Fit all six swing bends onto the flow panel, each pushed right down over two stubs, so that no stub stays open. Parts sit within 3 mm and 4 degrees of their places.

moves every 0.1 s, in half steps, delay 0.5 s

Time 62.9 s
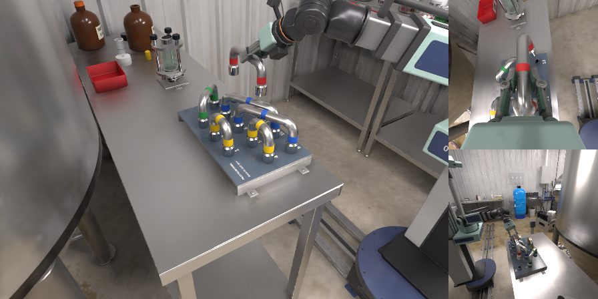C540 R518584449446565554583531546024e573555412

R501548499
R501540499
R501528499
hold
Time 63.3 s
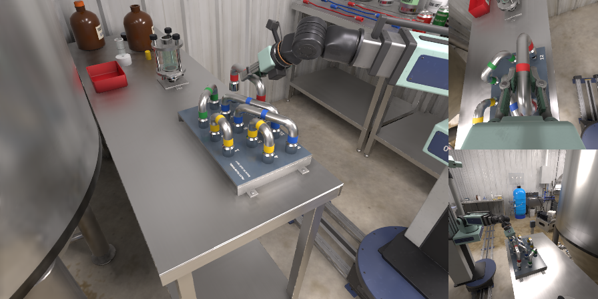C540 R519598449446565554583531546024e573565412

hold
R500504500
R500504500499500499500
hold
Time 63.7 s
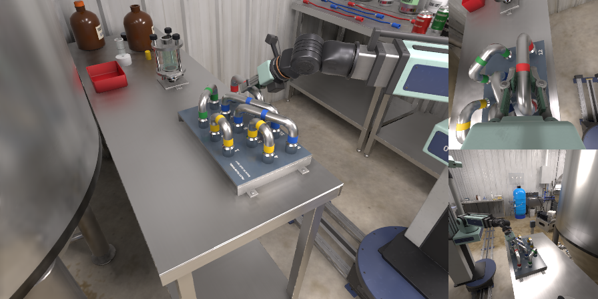C540 R519607449446565554583531546024e573571412

hold
hold
R500506500499500499514
hold
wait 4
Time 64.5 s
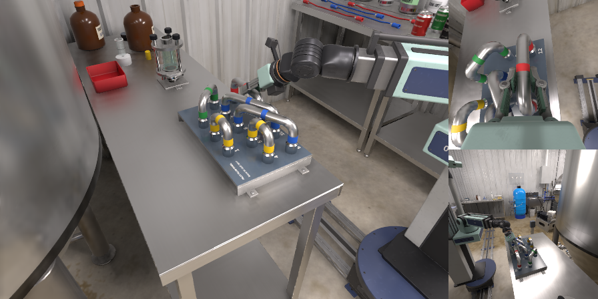C540 R519607449446564554583531546024e574571412

R506484503
R513460507
R522426509
R531396507
R538380497
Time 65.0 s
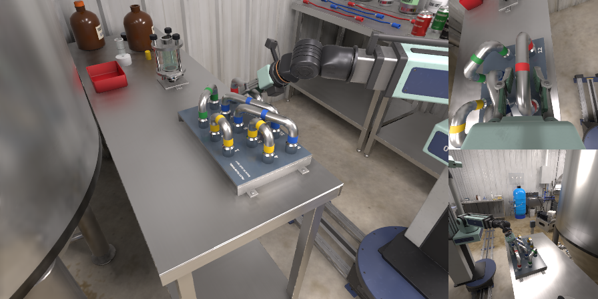C540 R519607449446565554583531546038e573572412

R543374483
R540388472
R534410469
R525436477
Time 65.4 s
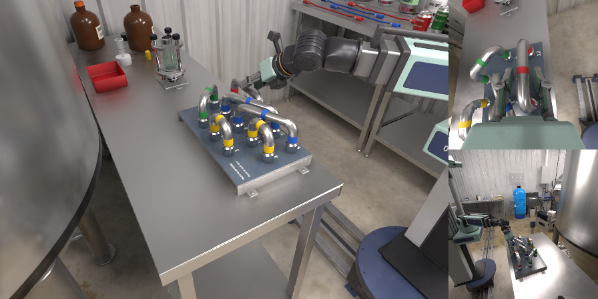C540 R522596450446565554583531546038e576564413

R515460484
R508478491
hold
R501496499
